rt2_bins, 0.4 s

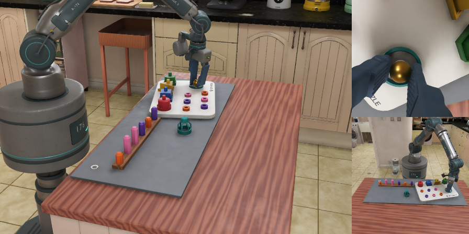R 555 274 48, -9 6 -99, -83 55 11, 27. Base. Camera 858 -1307 669, -21 87 -44, 97 23 0

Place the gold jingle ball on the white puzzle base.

0 128 128 129 127 128 128 147 128 128 128
